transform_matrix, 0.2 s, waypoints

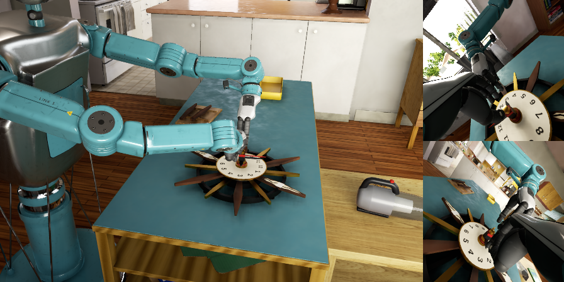R 655 54 106, 5 30 -95, 18 94 30, 0, tips 21 44 81, 17 48 124, 6 44 74. L 667 121 139, 1 -10 -100, -8 99 -10, 26, tips 15 -26 124, 24 -68 125, 6 -67 126. Base. Camera 772 -873 655, -18 87 -47, 98 21 1
right matrix: -0.983 0.178 0.054 0.655 0.186 0.936 0.300 0.054 0.002 0.305 -0.952 0.106; gripper: 0.000; thumb: 0.021 0.044 0.081; index: 0.017 0.048 0.124; middle: 0.006 0.044 0.074
left matrix: -0.997 -0.083 0.006 0.667 -0.083 0.992 -0.099 0.121 0.002 -0.099 -0.995 0.139; gripper: 0.026; thumb: 0.015 -0.026 0.124; index: 0.024 -0.068 0.125; middle: 0.006 -0.067 0.126
base: 0.000 0.000 0.000

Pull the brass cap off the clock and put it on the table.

right matrix: -0.983 0.178 0.053 0.655 0.186 0.936 0.300 0.053 0.003 0.305 -0.952 0.107; thumb: 0.022 0.045 0.081; middle: 0.005 0.043 0.074
left matrix: -0.996 -0.093 0.005 0.667 -0.093 0.991 -0.098 0.121 0.004 -0.098 -0.995 0.140; index: 0.024 -0.067 0.126; middle: 0.007 -0.068 0.125
base: 0.000 0.000 -0.001
